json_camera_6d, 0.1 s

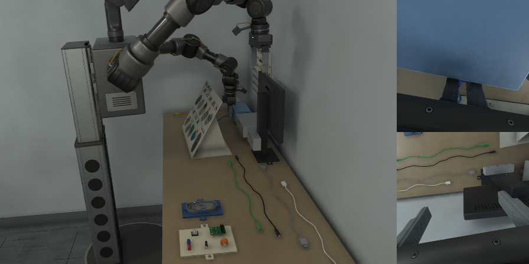R 227 -247 1417, 5 93 37, -19 -35 92, 110. L 179 -97 2151, 2 93 36, 8 36 -93, 13. Base. Camera 755, -4 -93 -37
{"right": {"position": [0.227, -0.247, 1.417], "rotation": [-0.981, 0.114, -0.160, -0.190, -0.351, 0.917], "gripper": 0.110}, "left": {"position": [0.179, -0.097, 2.151], "rotation": [0.996, -0.050, 0.070, 0.084, 0.361, -0.929], "gripper": 0.013}, "base": [0.000, 0.000, 0.000]}

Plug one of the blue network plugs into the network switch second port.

{"right": {"position": [0.232, -0.245, 1.419], "rotation": [-0.981, 0.109, -0.161, -0.190, -0.351, 0.917], "gripper": 0.110}, "left": {"position": [0.182, -0.095, 2.152], "rotation": [0.996, -0.054, 0.067, 0.082, 0.361, -0.929], "gripper": 0.000}, "base": [0.000, 0.000, -0.002]}
